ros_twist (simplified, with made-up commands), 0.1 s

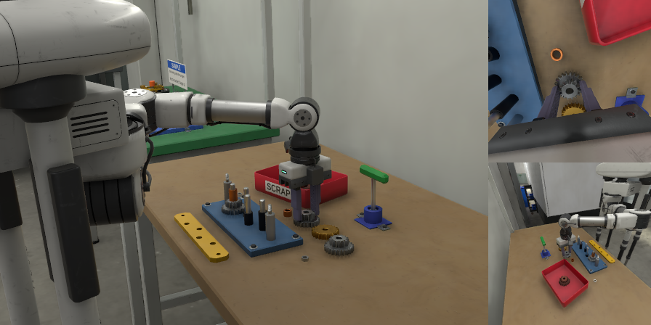R 715 45 848, 0 0 -100, 99 -11 0, 38. Base. Camera -105 -815 1340, 58 76 -30, 79 -62 -5

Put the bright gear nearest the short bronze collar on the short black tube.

twist: {linear: {x: 0.000, y: 0.000, z: 0.050}, angular: {x: 0.00, y: 0.00, z: 0.00}}
gripper: {position: 0.027}
cmd_vel: {linear: {x: 0.000, y: 0.000}, angular: {z: 0.00}}
